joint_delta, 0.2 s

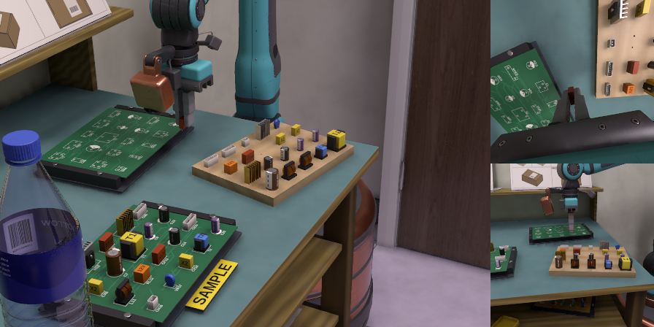R joints -19 -7 110 0 76 15, 553 173 925, 0 1 -100, -7 100 1, 10. Camera 1655 1109 1582, -72 -52 -46, -58 82 -2

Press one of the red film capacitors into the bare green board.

R567513493495493399490
